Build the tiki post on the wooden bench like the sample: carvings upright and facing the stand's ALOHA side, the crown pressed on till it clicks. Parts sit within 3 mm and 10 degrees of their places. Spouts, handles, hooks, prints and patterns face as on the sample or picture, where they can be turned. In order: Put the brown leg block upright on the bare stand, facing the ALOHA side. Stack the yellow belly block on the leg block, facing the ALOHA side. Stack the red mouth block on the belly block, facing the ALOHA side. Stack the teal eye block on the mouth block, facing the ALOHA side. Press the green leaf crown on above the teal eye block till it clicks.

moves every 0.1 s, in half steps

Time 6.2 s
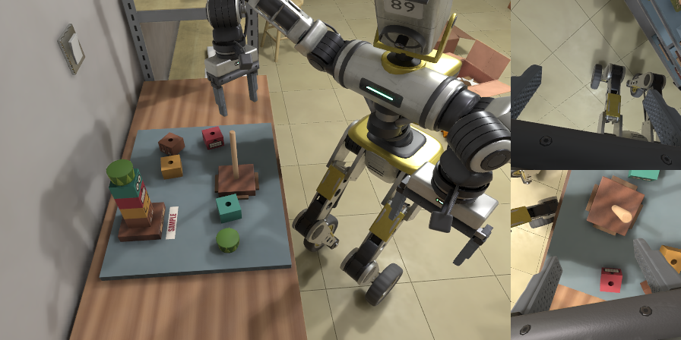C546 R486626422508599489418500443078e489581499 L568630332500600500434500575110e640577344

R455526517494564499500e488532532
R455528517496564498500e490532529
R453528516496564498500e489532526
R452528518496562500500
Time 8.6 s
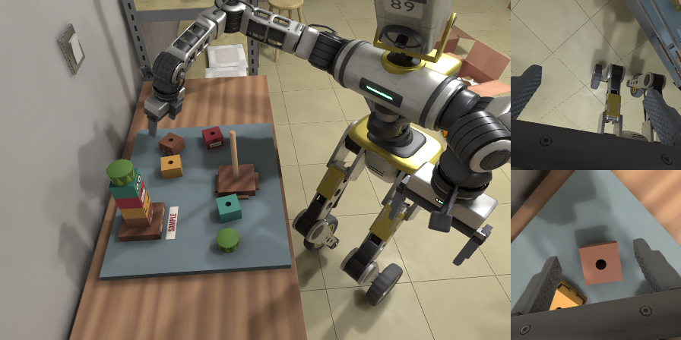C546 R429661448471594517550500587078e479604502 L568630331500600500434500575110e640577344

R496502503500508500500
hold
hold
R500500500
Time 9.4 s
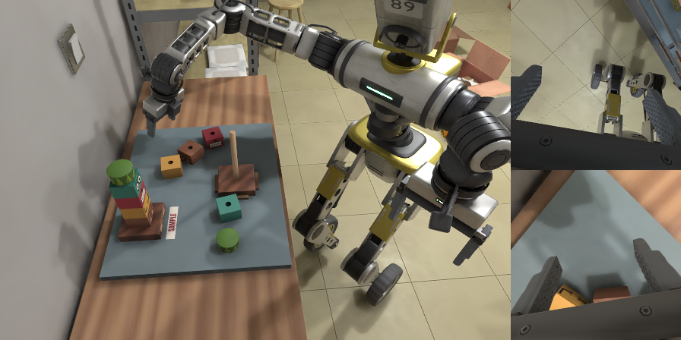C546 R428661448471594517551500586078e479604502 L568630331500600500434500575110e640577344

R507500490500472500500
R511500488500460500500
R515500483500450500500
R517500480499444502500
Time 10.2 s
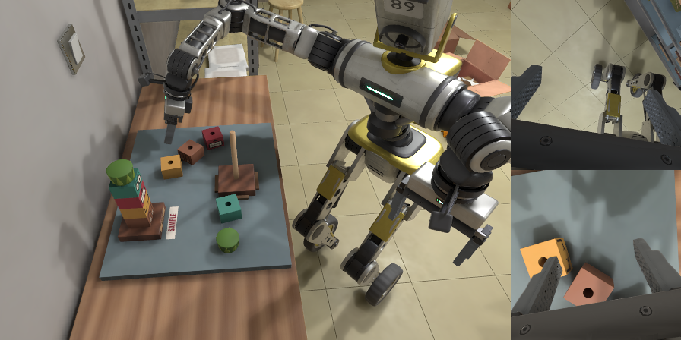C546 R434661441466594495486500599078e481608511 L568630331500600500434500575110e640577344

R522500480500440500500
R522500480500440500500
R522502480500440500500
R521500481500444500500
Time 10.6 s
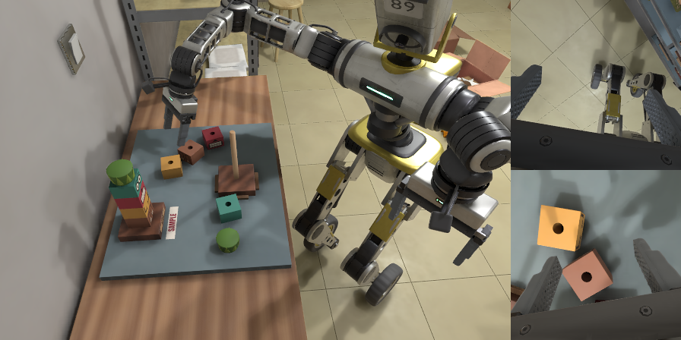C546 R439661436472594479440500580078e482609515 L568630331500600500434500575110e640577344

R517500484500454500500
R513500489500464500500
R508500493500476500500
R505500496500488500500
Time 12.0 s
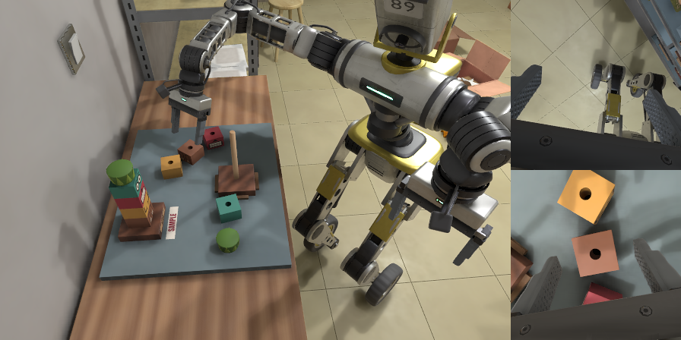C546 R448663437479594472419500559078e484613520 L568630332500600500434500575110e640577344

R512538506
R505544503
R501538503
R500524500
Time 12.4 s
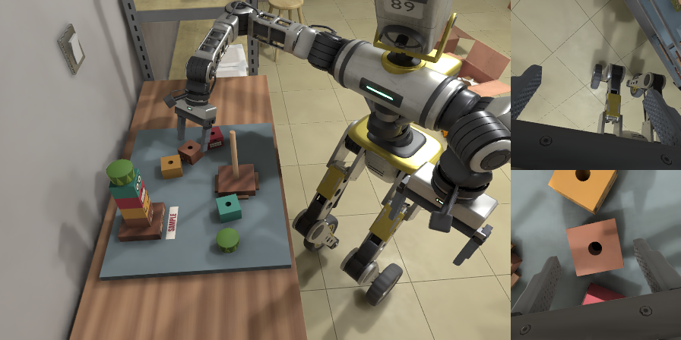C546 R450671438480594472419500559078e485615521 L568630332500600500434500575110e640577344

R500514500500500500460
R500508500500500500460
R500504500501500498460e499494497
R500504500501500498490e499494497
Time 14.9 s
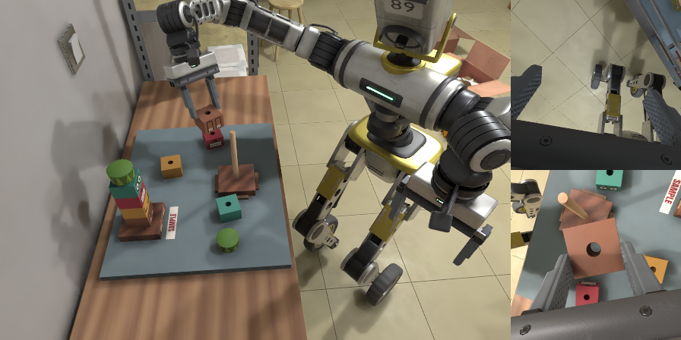C546 R468628419523593471422501438052e480599501 L568630332500600500434500575110e640577344

R535464466500440500500e497474440
R536472469500440500500e500476439
R532482474500440500500
R530492477500440500500
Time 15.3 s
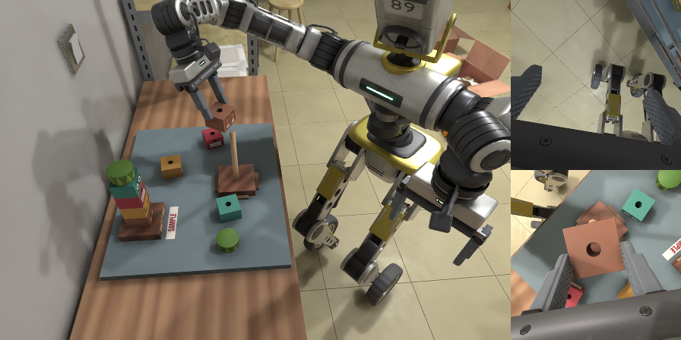C546 R475623413534593484457500410052e479595488 L568630331500600500434500575110e640577344

R525500482501442503500
R522506484500444504500
R517510489501452503500
R513512493501460503500
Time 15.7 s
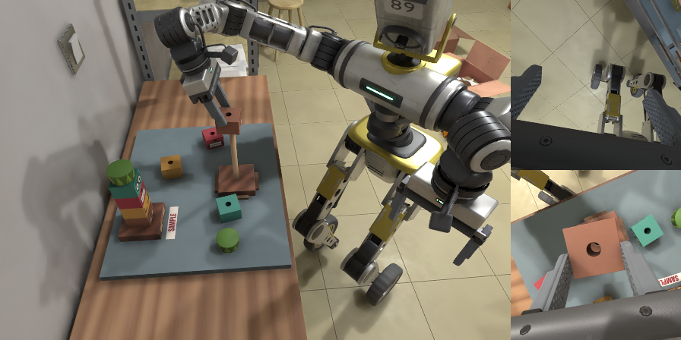C546 R480624410535594499494501400052e479595478 L568630331500600500434500575110e640577344

R507508495499472502500
R506506496499484502500
R503504499500494500500
R500500500500498500500
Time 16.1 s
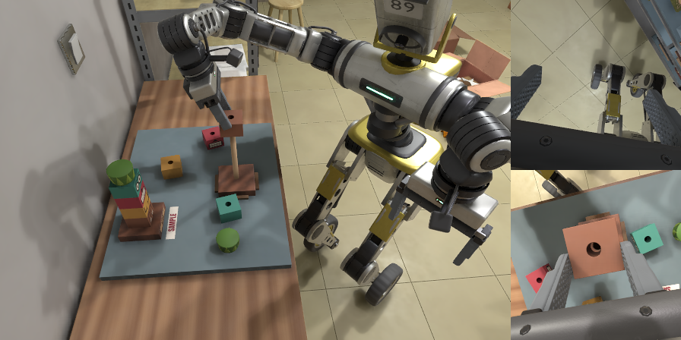C546 R481625410534594502505500400052e479596475 L568630331500600500434500575110e640577344

hold
hold
R501506498
R501512498500498500500e499498502
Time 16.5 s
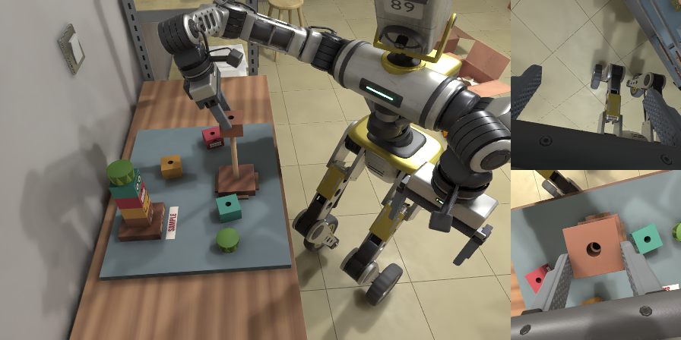C546 R481625409534594502506500400052e479596475 L568630332500600500434500575110e640577344

R501514498
R500516500
R500522500
R500528500
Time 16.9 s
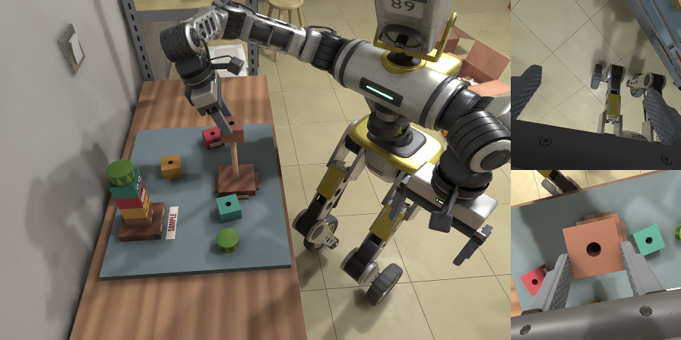C546 R481630409534594502507500400052e479597475 L568630332500600500434500575110e640577344

R500544500
R500560500
R499568502
R499572502498500499500
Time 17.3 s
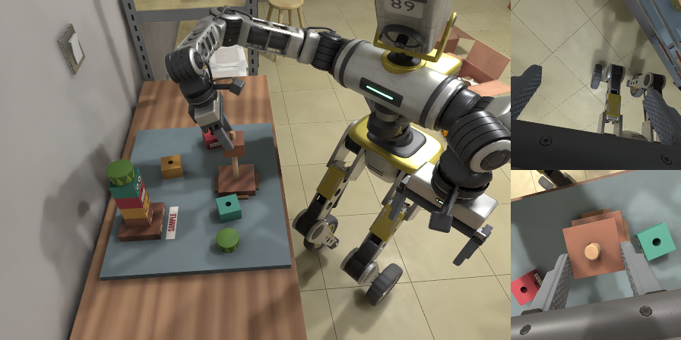C546 R481643409534594502506500400052e477602477 L568630331500600500434500575110e640577344

R500574500e493526510
R500574500e494526508
R500570500e494526504
R500568500e494526499
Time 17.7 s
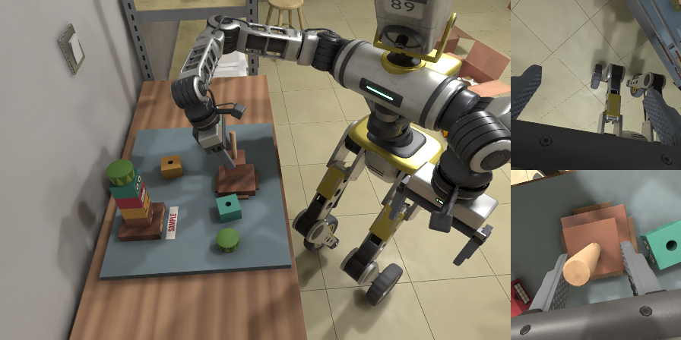C546 R481659409535594502507500400052e475608479 L568630332500600500434500575110e640577344

R500554500
R500538500
R500524500
R500514500
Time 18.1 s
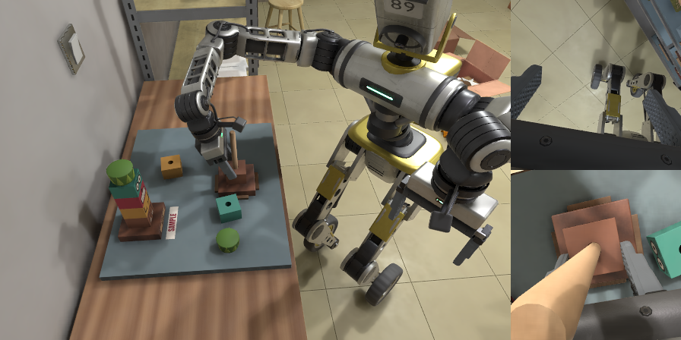C546 R481667409534594502506499400052e474612479 L568630331500600500434500575110e640577344

R500508500
hold
R500502500
hold
R500502500500500500526
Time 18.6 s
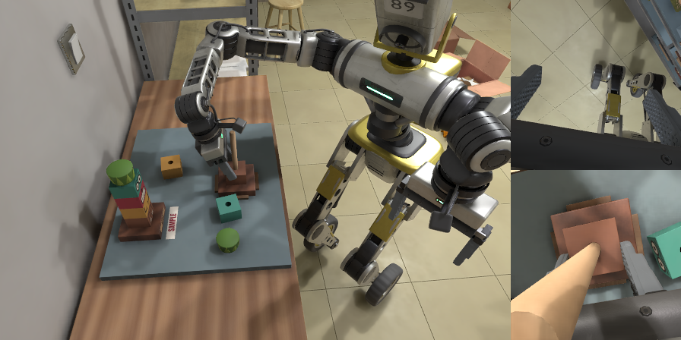C546 R481667409535594502506500400053e474612479 L568630332500600500434500575110e640577344

hold
hold
hold
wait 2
R497488501
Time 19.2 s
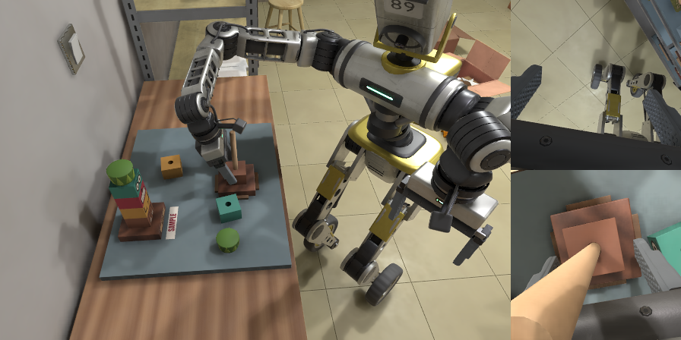C546 R481667409535594502506500400078e474612479 L568630331500600500434500575110e640577344

R497476501500504500500
R487466503500512500500
R476462508500524500500
R460470513500538500500
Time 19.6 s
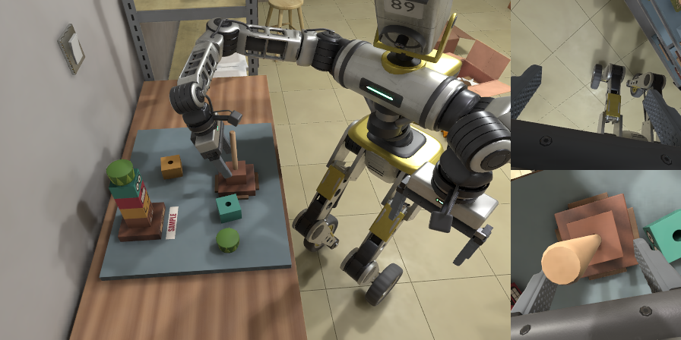C546 R478661410534594499497500400078e474610481 L568630331500600500434500575110e640577344

R449482516500550500500
R439494518500558500500
R434502520500562500500e503496538
R433508522500562500500
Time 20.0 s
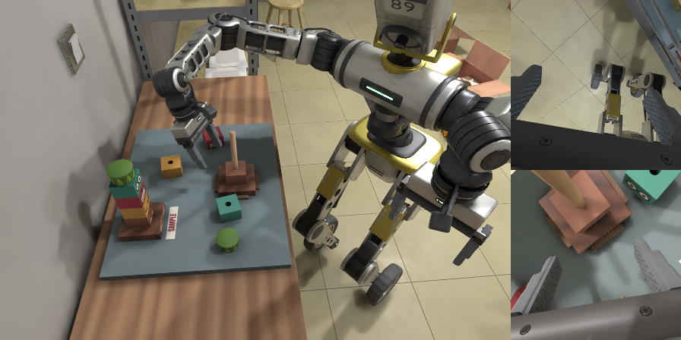C546 R467659413532594487462500407078e475610489 L568630332500600500434500575110e640577344

R431510521500562500500
R431514521500562500500
R431514521502562501500
R433514522502562501500
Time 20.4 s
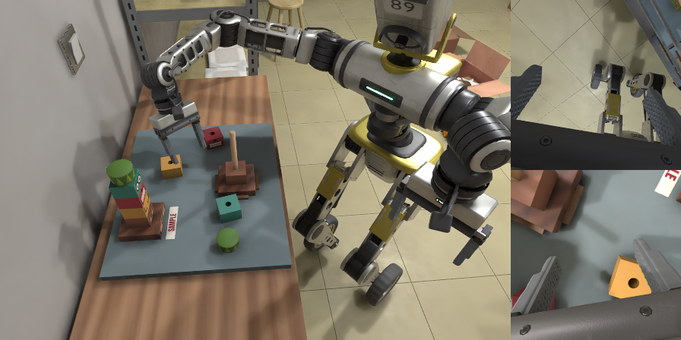C546 R451661419521594473421500439078e476611496 L568630332500600500434500575110e640577344

R435514521499558502500
R444512521499550502500
R456508516500538500500
R470506510500526500500
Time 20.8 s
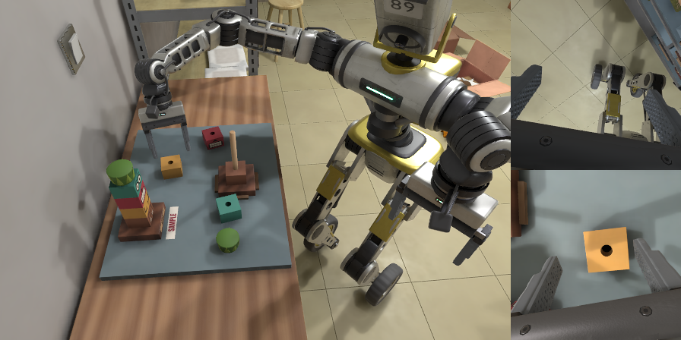C546 R439664423509594467404500472078e476612499 L568630332500600500434500575110e640577344

R484504505500516500500
R494502504
hold
hold
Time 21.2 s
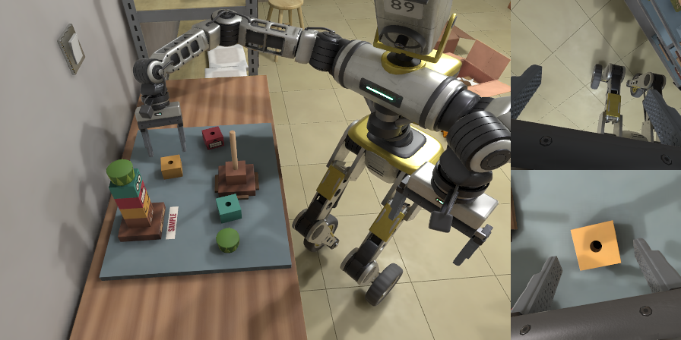C546 R436664424507594466402500480078e476613500 L568630331500600500434500575110e640577344

R500506500
R500516500502500501500
R500530500
R501540498e500504500
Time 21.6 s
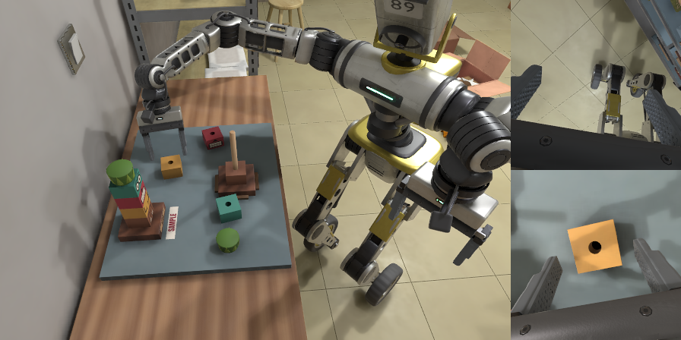C546 R436668424507594467402500480078e476614499 L568630332500600500434500575110e640577344

R501542498
R501538498
R500528500
R499514502500500500460
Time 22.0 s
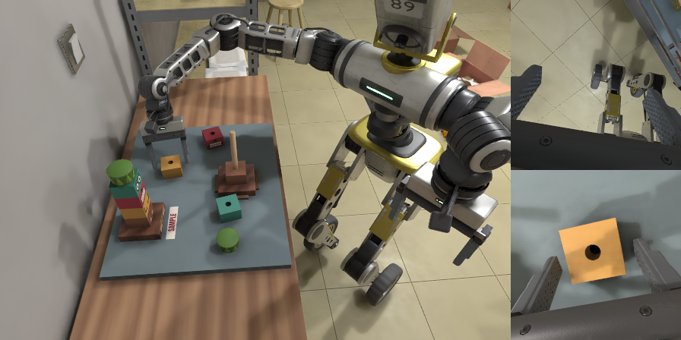C546 R436676423507594467402500479078e476615499 L568630331500600500434500575110e640577344

R499508502500500500460
R500506500500500500460
R500504500500500500490
R500504500500500500490
R500504500500500500490
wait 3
R500494500
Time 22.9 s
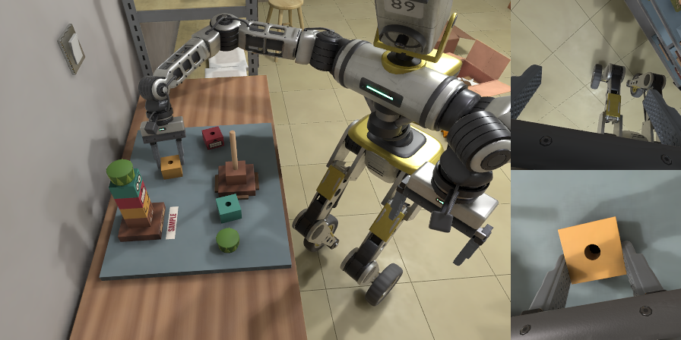C546 R436676424507594467402500480052e476616499 L568630332500600500434500575110e640577344

R503482499500502500500
R509460496500508500500
R517442493500516500500
R529430488500528500500
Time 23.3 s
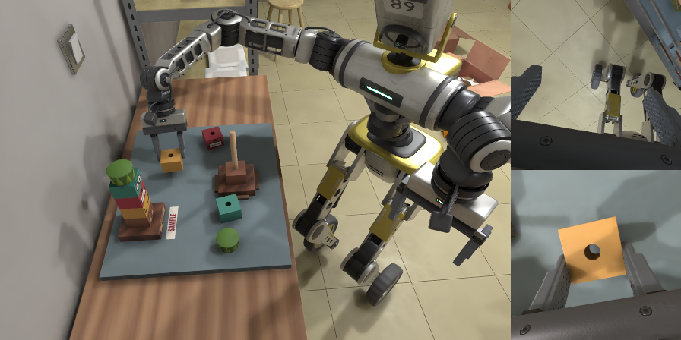C546 R439667422504594467401500488052e476613501 L568630331500600500434500575110e640577344

R540424484500538500500
R549420483500546500500
R556420479500552500500
R558422478500556500500e512456499
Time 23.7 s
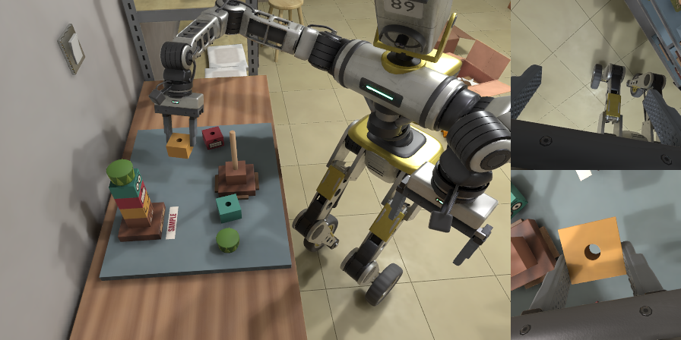C546 R450650418491594467403499524052e479606504 L568630332500600500434500575110e640577344

R561424477500560500500e513448489
R563428478499560497500e513446480
R563432478499560497500
R564438481501562498500
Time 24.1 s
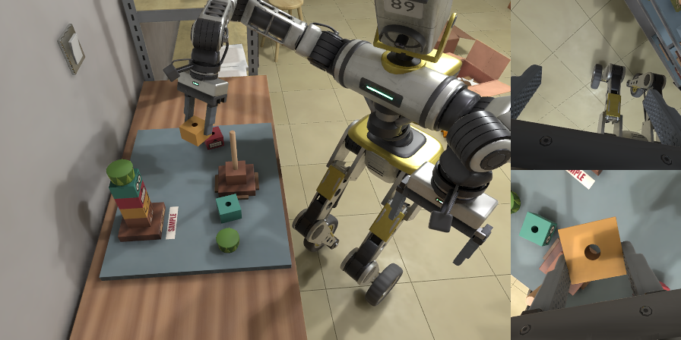C546 R463635414478594474423500563052e481595500 L568630332500600500434500575110e639577344

R566442482500562500500
R566454482500560500500
R562466485500560500500
R553486489501558498500e526454455
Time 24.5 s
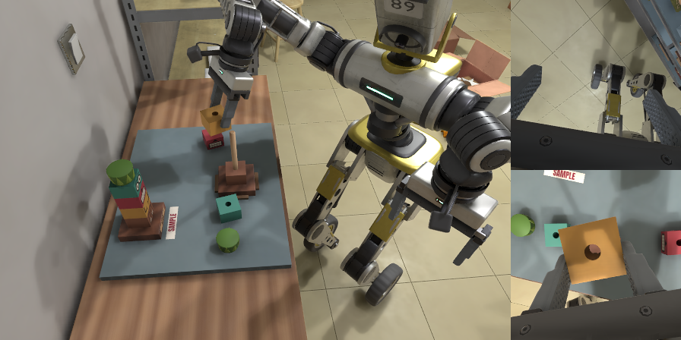C546 R476626411470594485453499588052e486583490 L568630332500600500434500575110e639577344

R544502493498556499500e525462461
R533510497498548499500
R525514499500538500500
R516512499500526500500
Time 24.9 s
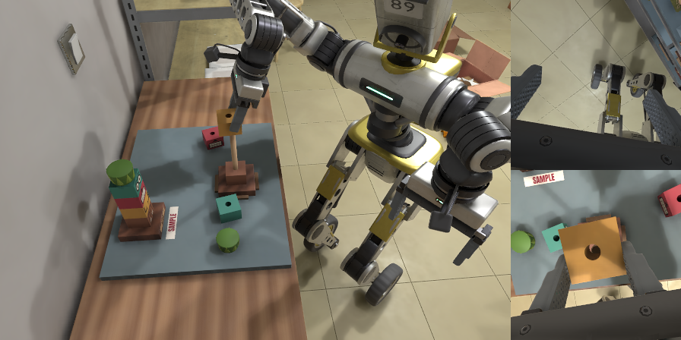C546 R483627410466594496487499599052e490577483 L568630332500600500434500575110e639577344

R510508498500516500500
hold
hold
hold
R500506500498502499500
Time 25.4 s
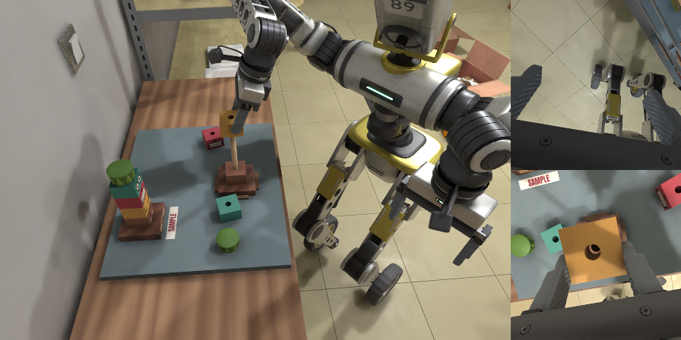C546 R485628409466594499494499600052e490576481 L568630331500600500434500575110e640577344

R500512500
R499514502
R500516500
R500520500
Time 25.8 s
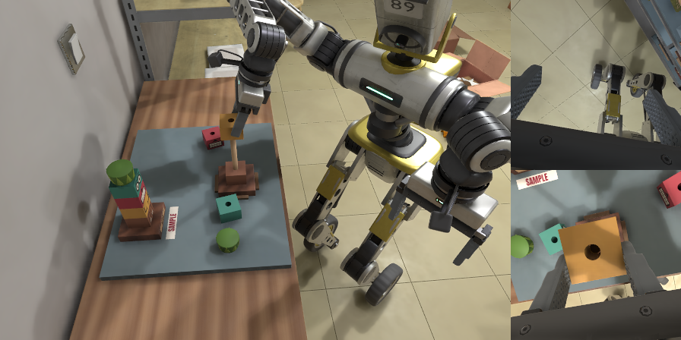C546 R484631409466594498495500600052e489577481 L568630332500600500434500575110e640577344

R500526500
R500540500
R500556500
R500566500
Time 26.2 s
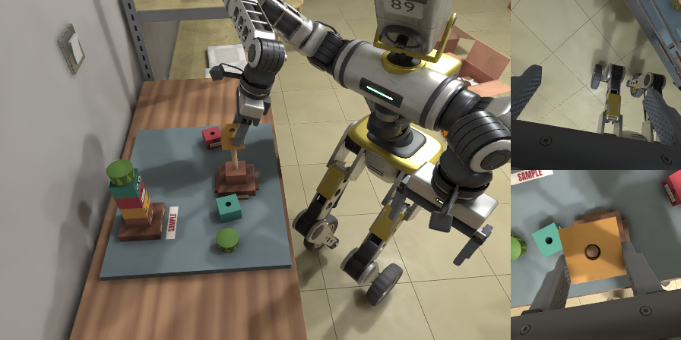C546 R485638410466594498495500600052e487580480 L568630332500600500434500575110e640577344

R500572500
R500570500e489518487
R500566500e490516488
R502552501e492514489
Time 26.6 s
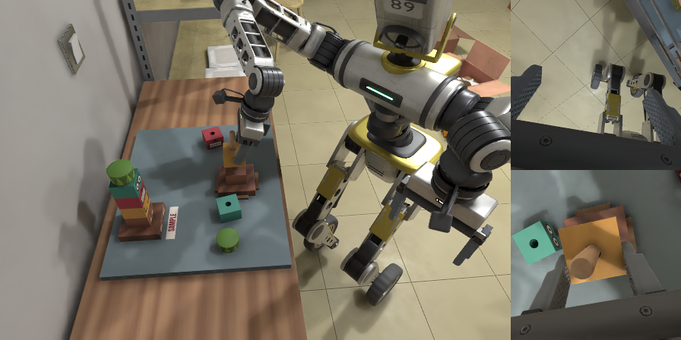C546 R484655410466594498495500600052e485584478 L568630331500600500434500575110e640577344

R502536501
R500524500
R500514500
R500508500
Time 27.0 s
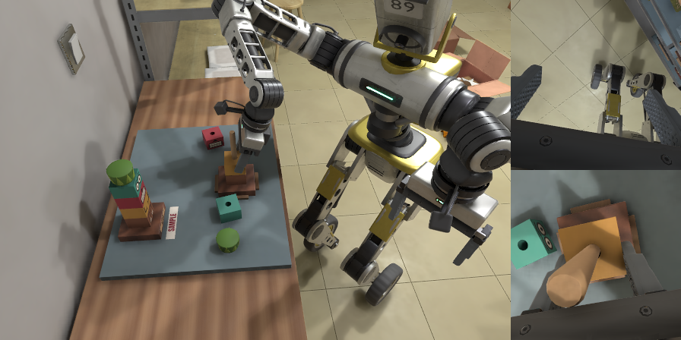C546 R484661410466594498495500600052e484586476 L568630331500600500434500575110e640577344

hold
R500504500499500497500
hold
hold
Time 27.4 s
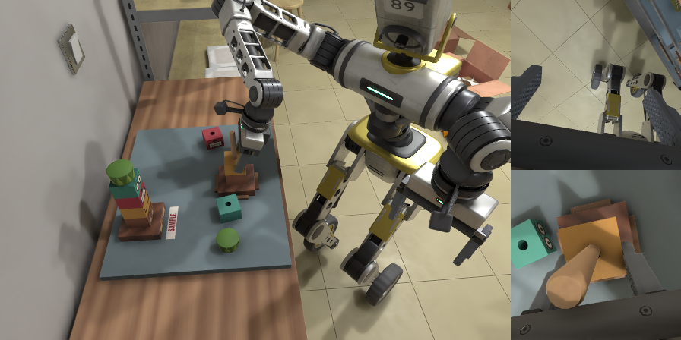C546 R484661410466594498495500600052e483586476 L568630332500600500434500575110e640577344

R500504500500500500526
hold
hold
hold
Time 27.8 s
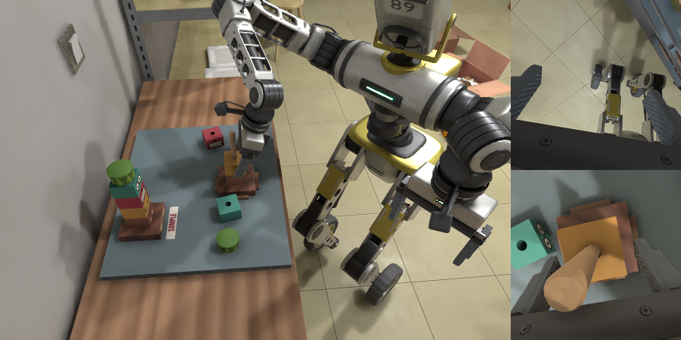C546 R484662410466594498495500600078e483587476 L568630331500600500434500575110e640577344

hold
hold
R500490500
R500478500
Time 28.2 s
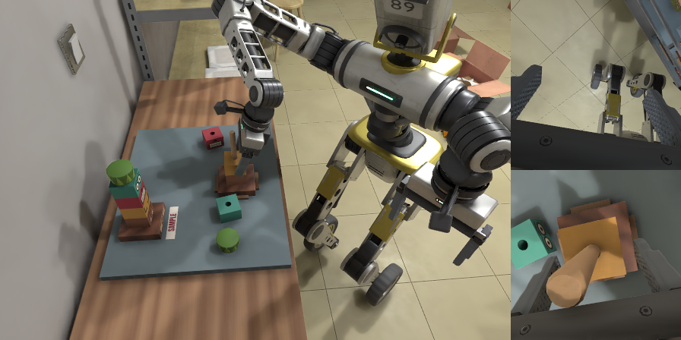C546 R484660410466594498495500600078e484586476 L568630331500600500434500575110e640577344

R494458499
R484444501500498500500
R465442507500496500500
R447448515501494498500
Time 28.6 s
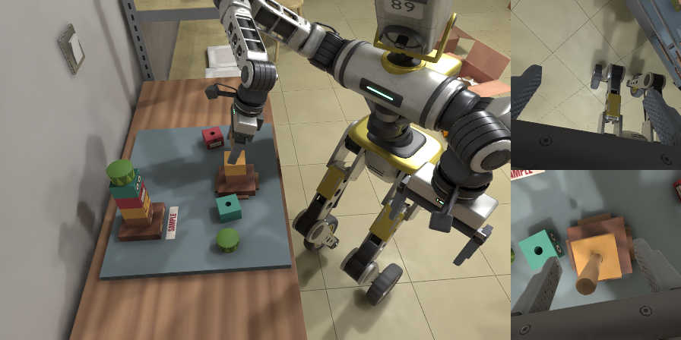C546 R479649411467594497493500600078e485584481 L568630331500600500434500575110e640577344

R438466529501492498500
R440486543501490498500
R450508562500488500500e496524574
R462524577499486502500
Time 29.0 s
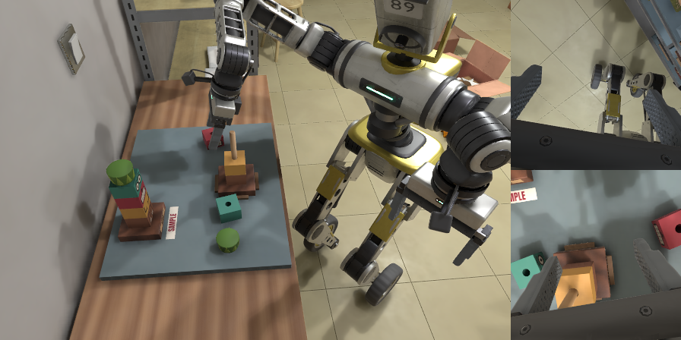C546 R467647421468595495485500599078e483588494 L568630331500600500434500575110e640577344

R477538585499484502500
R483546586500484500500e501572595
R488548584500484500500e509580592
R490548580501484503500e519584591
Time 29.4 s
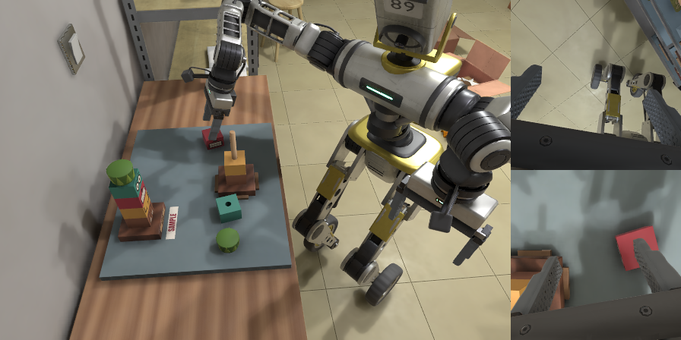C546 R464657440468594490472501596078e484602515 L568630332500600500434500575110e640577344

R493544571501486503500e524578575
R495536558500490500500
R496524538500494500500
R500514522502496501500
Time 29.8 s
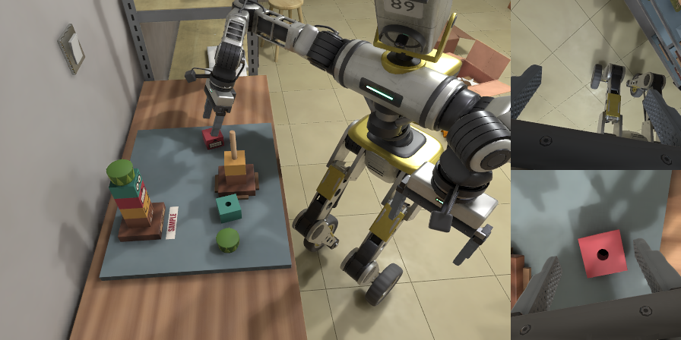C546 R463664451468594488466501594078e490616528 L568630332500600500434500575110e640577344

R500506509
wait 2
R500500500
hold
R500506500
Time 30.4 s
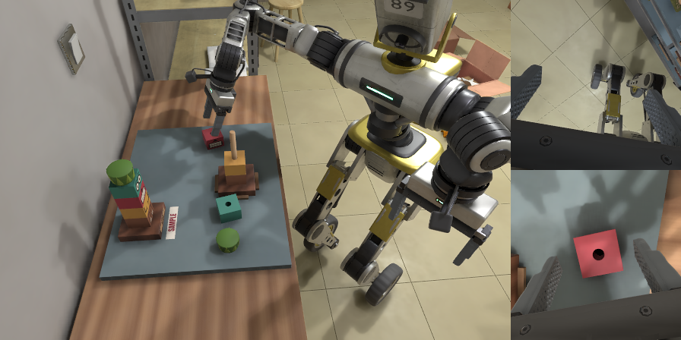C546 R463664452468594488465500594078e490617529 L568630332500600500434500575110e640577344

R500516500
R499530502
R499540502498500499500
R500542500
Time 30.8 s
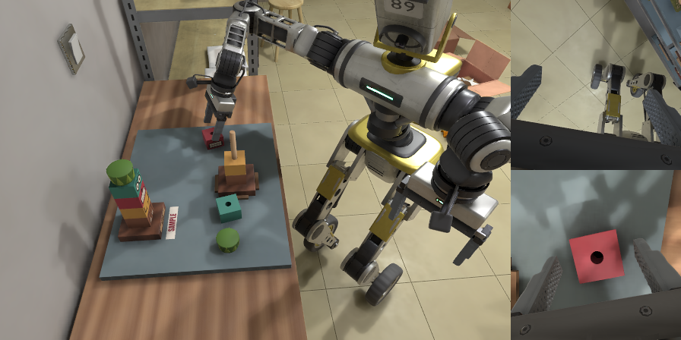C546 R463669452468594488465500594078e490618530 L568630331500600500434500575110e640577344

R500538500
R500526500
R500516500500500500460
R500508500500500500460
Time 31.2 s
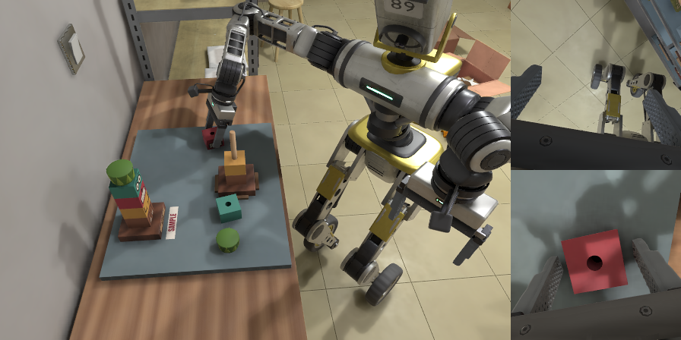C546 R463676452469594488465501594061e490619530 L568630332500600500434500575110e640577344

R500506500500500500460
R500504500500500500490
R500504500500502500490
R500504500500502500490
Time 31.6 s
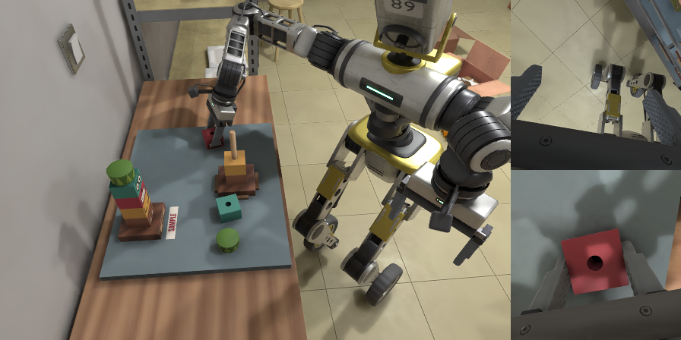C546 R463676452468594488465501594052e490619530 L568630332500600500434500575110e640577344

hold
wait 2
R500494500500498500500
R501482498
R504460493500494500500
